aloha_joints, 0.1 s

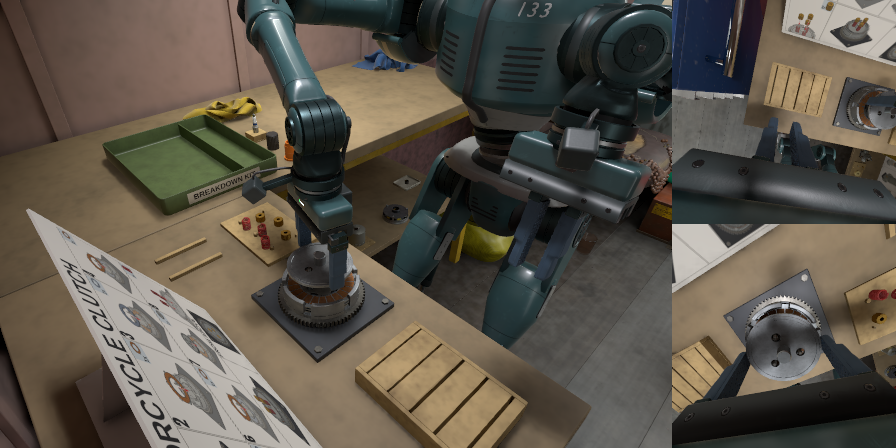R joints 101 10 -114 84 -76 70 -97, 474 -9 94, 1 -1 -100, -24 -97 1, 98. L joints 104 67 -91 126 -91 89 -120, 405 257 219, 26 0 -97, 1 -100 0, 18. Torso joints 394. Base. Camera 784 379 515, -54 -61 -58, -74 67 -1
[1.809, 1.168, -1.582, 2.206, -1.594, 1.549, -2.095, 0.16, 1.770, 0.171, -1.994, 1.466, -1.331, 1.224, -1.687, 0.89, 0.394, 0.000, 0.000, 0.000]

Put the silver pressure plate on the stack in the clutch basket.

[1.809, 1.168, -1.582, 2.207, -1.595, 1.549, -2.095, 0.16, 1.761, 0.169, -1.999, 1.464, -1.338, 1.216, -1.685, 0.80, 0.394, 0.000, 0.000, 0.000]
